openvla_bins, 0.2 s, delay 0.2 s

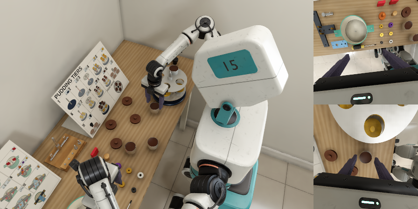R -11 -6 1313, 0 59 80, 83 45 -33, 68. L -162 322 834, -1 60 80, 38 -74 55, 128. Base. Camera 1123, 1 -60 -80

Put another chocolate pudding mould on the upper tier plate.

128 135 137 128 127 126 135 128 128 128 128 128 128 255 128 128 128
